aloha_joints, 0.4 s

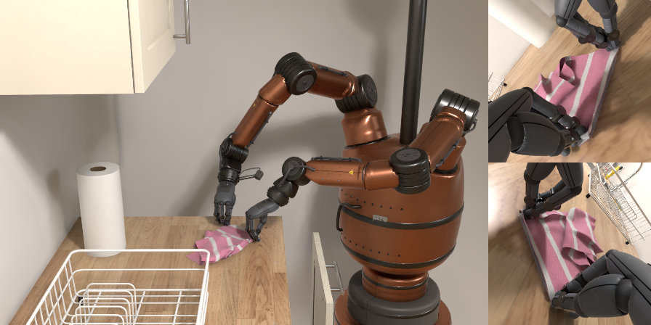R joints -14 68 -52 99 -66 -52 45, 546 -232 924, 7 5 -100, 87 49 9, 0, tips 13 35 106, 14 41 105, 3 40 106, -11 38 102. L joints 21 97 65 89 -136 57 54, 548 -110 923, 4 -2 -100, -86 50 -5, 0, tips 10 -43 102, 19 -42 105, 2 -42 105, -11 -39 103. Torso joints 239. Camera 1668 1024 1694, -65 -68 -33, -72 69 -1
[0.359, 1.700, 1.128, 1.553, -2.366, 0.998, 0.950, 0.00, 0.010, -0.043, 0.102, 0.019, -0.042, 0.105, 0.002, -0.042, 0.105, -0.011, -0.039, 0.103, -0.251, 1.183, -0.913, 1.733, -1.145, -0.909, 0.789, 0.00, 0.013, 0.035, 0.106, 0.014, 0.041, 0.105, 0.003, 0.040, 0.106, -0.011, 0.038, 0.102, 0.239]

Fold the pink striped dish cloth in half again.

[0.359, 1.695, 1.137, 1.556, -2.356, 1.009, 0.941, 0.00, 0.014, -0.056, 0.096, 0.016, -0.030, 0.100, 0.004, -0.036, 0.102, -0.011, -0.040, 0.103, -0.256, 1.173, -0.918, 1.738, -1.158, -0.906, 0.800, 0.00, 0.015, 0.058, 0.095, 0.017, 0.029, 0.100, 0.004, 0.033, 0.102, -0.010, 0.038, 0.102, 0.238]
